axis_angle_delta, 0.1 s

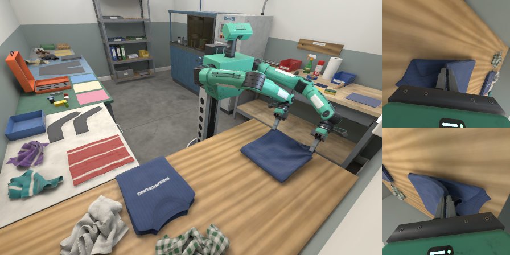R 538 45 910, 27 -56 -78, -6 80 -59, 4. L 782 57 909, 17 -61 -78, 6 -78 62, 5. Base. Camera 1058 -911 1555, -70 42 -58, 50 87 3

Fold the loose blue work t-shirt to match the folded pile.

right position: -0.2 1.9 -2.1; rotation: -0.88 -0.40 0.26 1.9; gripper: 0.0
left position: -0.1 1.9 -2.1; rotation: -0.74 0.62 -0.26 2.0; gripper: 0.0
base: 0.0 0.0 0.0
